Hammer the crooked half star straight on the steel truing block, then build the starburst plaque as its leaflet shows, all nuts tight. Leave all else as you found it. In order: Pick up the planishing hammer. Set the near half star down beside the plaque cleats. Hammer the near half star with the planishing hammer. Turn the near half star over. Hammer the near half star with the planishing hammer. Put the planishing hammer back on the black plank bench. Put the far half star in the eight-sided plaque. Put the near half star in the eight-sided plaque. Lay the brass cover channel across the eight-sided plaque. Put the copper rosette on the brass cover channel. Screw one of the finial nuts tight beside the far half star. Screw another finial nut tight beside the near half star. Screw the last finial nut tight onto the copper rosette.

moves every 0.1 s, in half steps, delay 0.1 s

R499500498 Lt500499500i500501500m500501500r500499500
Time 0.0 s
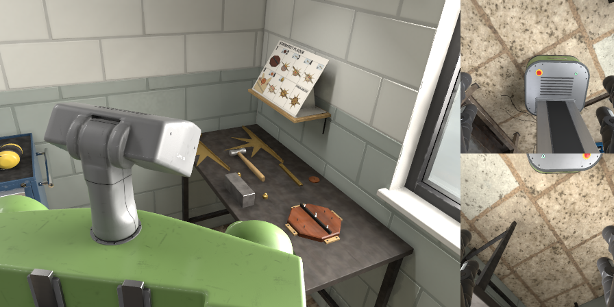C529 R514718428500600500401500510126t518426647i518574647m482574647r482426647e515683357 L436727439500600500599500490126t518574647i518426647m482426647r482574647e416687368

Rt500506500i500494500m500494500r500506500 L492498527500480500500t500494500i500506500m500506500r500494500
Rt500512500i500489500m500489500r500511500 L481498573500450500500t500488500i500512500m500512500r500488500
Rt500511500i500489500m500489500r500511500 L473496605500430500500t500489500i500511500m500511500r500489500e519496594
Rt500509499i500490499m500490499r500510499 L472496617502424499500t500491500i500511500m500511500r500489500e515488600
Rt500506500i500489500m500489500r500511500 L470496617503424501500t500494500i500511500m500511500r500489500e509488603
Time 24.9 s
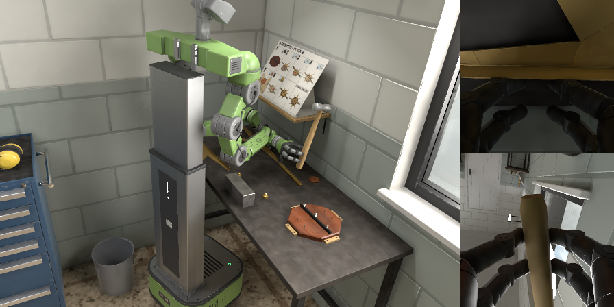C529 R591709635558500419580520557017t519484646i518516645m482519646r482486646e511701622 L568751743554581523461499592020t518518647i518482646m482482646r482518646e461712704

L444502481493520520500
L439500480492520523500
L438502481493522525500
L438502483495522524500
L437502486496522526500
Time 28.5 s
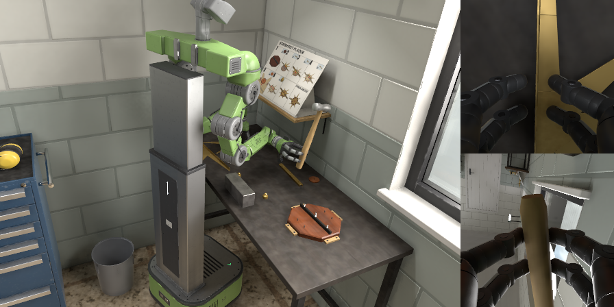C529 R591709635558500419580520557017t519484646i518516645m482519646r482486646e511701622 L523749739502600501400502506020t518518647i518482646m482482646r482518646e457712705

L497500499
hold
hold
L497500499
Rt500534481i500455471m500450461 L496504500
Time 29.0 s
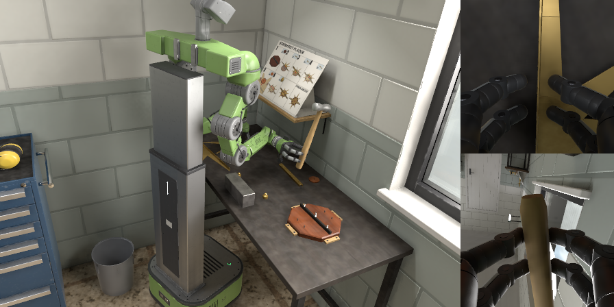C529 R591709635558500419580520557017t519484646i518516645m482519646r482486646e511701622 L524751739503600501400503506020t518518647i518482646m482482646r482518646e457712705

L496506502
L498508501
L497508499
L497506499
L497506499
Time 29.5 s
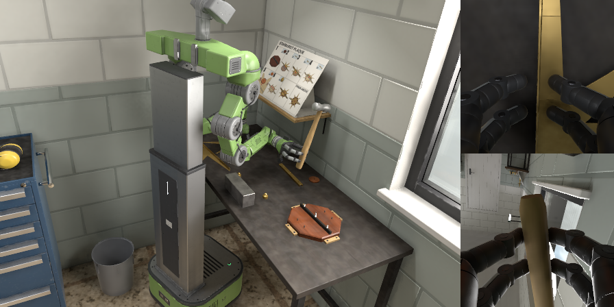C529 R591709635558500419580520557017t518483646i518516645m482519646r482486646e511701622 L524753739503600500400503506020t518518647i518482646m482482646r482518646e456713705

L497508499
L498498501
L498498501
hold
hold
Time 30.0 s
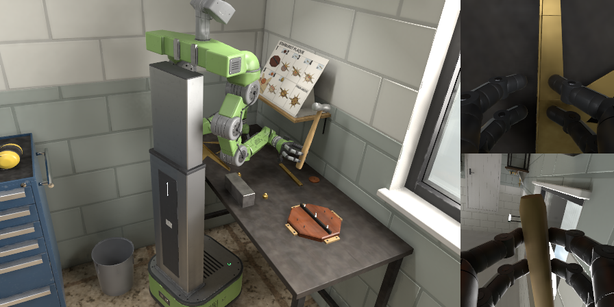C529 R591709635558500419580520557017t518483646i518516645m482519646r482486646e511702622 L524753739503600500400503506020t518518646i518482646m482482646r482518646e457713705

hold
hold
L495498498t500497500i500503500m500503500r500497500
L495496498499498498500t500495500i500504500m500504500r500496500
L496496500t500495500i500504500m500504500r500496500
